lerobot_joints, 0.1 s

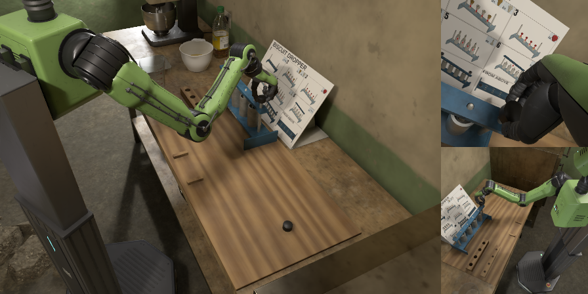R joints 32 18 93 -96 31, 601 -316 227, -4 6 -100, 81 -58 -7, 24, tips 14 27 124, 24 67 126, 6 66 125, -10 41 58. Torso joints 887. Base. Camera -377 -855 969, 60 45 -66, 60 -80 0
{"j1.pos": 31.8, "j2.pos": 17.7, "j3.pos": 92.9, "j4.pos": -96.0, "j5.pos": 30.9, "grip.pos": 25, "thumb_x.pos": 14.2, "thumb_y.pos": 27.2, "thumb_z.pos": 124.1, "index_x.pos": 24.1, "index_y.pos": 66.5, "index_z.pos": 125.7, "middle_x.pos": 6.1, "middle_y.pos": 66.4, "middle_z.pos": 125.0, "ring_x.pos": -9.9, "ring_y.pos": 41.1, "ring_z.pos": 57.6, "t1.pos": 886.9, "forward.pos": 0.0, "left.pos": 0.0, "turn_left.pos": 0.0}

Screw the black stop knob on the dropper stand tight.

{"j1.pos": 30.2, "j2.pos": 18.7, "j3.pos": 94.6, "j4.pos": -98.5, "j5.pos": 59.4, "grip.pos": 10, "thumb_x.pos": 15.2, "thumb_y.pos": 34.1, "thumb_z.pos": 122.6, "index_x.pos": 23.6, "index_y.pos": 63.0, "index_z.pos": 124.7, "middle_x.pos": 6.1, "middle_y.pos": 62.8, "middle_z.pos": 123.9, "ring_x.pos": -9.9, "ring_y.pos": 41.0, "ring_z.pos": 57.6, "t1.pos": 886.8, "forward.pos": 0.0, "left.pos": 0.0, "turn_left.pos": 0.0}
